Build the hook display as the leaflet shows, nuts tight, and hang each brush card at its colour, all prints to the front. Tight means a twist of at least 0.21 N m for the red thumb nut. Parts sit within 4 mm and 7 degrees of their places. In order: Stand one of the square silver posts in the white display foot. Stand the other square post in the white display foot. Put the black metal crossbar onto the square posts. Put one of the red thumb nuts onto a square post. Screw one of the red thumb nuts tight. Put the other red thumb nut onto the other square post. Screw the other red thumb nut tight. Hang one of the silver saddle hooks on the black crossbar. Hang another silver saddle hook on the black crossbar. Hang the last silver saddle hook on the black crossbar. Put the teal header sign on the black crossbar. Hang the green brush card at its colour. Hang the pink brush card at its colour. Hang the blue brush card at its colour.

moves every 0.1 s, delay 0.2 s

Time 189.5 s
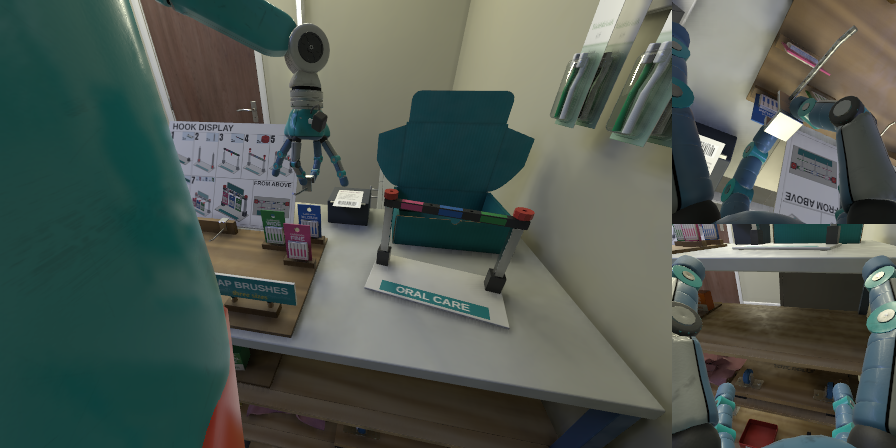C530 R554606245493495600568573509126t500427623i572500623m500572623r428500623e515556167 L487547367496599486455486412017t500515623i580500620m500485622r419500619e426465353 E557530

L559494480502502500500r501500501
L560496481503502500500
L560499482503502499500i501500500m500506498r499500500
L559503483504502499500i501500499r499500499e557513496
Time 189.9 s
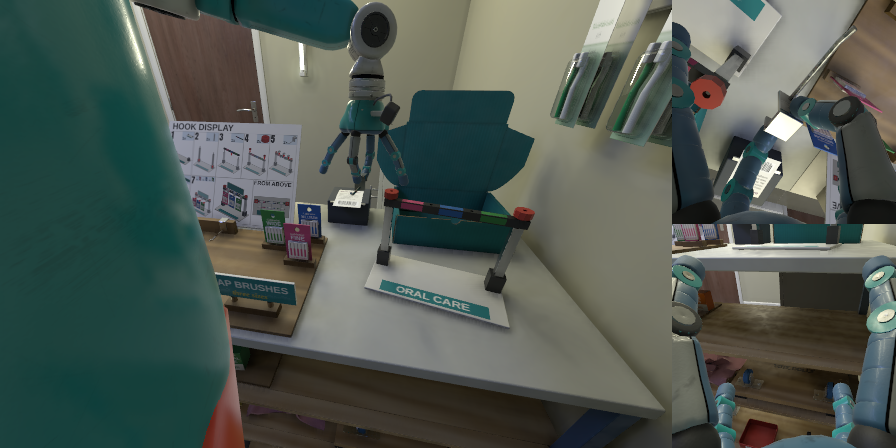C530 R554606245493495600568573509126t500427623i572500623m500572623r428500623e515556167 L513543359496599488453488413017t500515623i580500620m500485622r419500619e445473358 E557530

Re501500500 L556507485505503499500t500496498i502500499r498500499e555510492
L552510488506503498500m500505498r498500498
L539510491505502499500t500498499i504500498m500504498r497500498
L524505495504501499500i504500497m500503498r496500497
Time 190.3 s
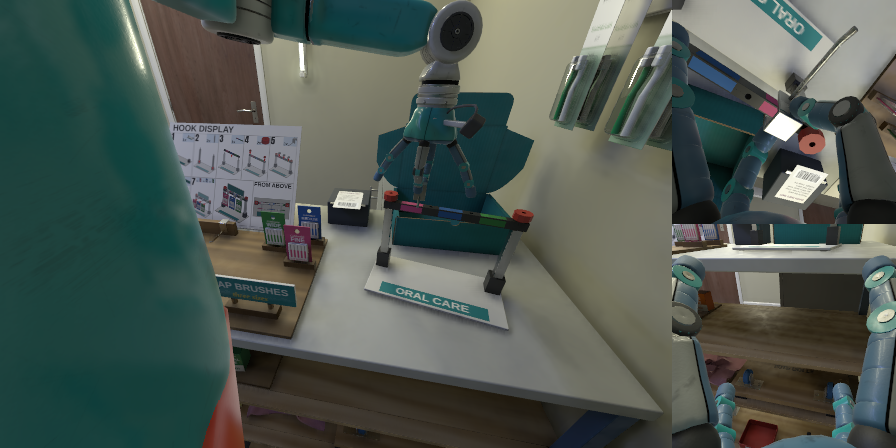C530 R553607245493495600568573509126t500427623i572500623m500572623r428500623e515556167 L542546352497600495449494414017t500515623i582500619m500484623r418500619e474481355 E557530

L511503497502501499500t500498499i505500497m500503499r495500497
L503500499t500497499i504500497m500504499r495500497
Lt500495498i501500499m500508497r498500499
Li498500501r503500502
